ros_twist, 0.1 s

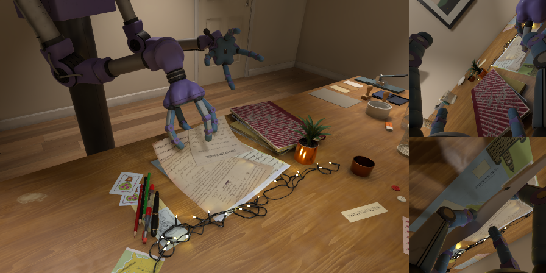R 637 -270 66, 43 -23 -87, 77 -40 49, 41, tips 0 -15 179, 73 0 179, 0 45 186, -72 0 179. L 677 65 223, 53 -85 -7, -85 -53 -2, 195, tips 0 110 179, 110 0 179, 0 -110 179, -110 0 179. Camera 864 -955 505, -24 82 -52, 96 29 2

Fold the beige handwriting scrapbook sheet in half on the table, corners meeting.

right_twist: {linear: {x: 0.006, y: 0.004, z: 0.016}, angular: {x: 0.00, y: 0.00, z: 0.00}}
right_gripper: {position: 0.028}
right_thumb: {thumb_x: 0.000, thumb_y: 0.000, thumb_z: 0.000}
right_index: {index_x: 0.000, index_y: 0.000, index_z: 0.000}
right_middle: {middle_x: 0.000, middle_y: -0.044, middle_z: -0.004}
right_ring: {ring_x: 0.000, ring_y: 0.000, ring_z: 0.000}
left_twist: {linear: {x: 0.000, y: 0.000, z: 0.000}, angular: {x: 0.00, y: 0.00, z: 0.00}}
left_gripper: {position: 0.195}
left_thumb: {thumb_x: 0.000, thumb_y: 0.000, thumb_z: 0.000}
left_index: {index_x: 0.000, index_y: 0.000, index_z: 0.000}
left_middle: {middle_x: 0.000, middle_y: 0.000, middle_z: 0.000}
left_ring: {ring_x: 0.000, ring_y: 0.000, ring_z: 0.000}
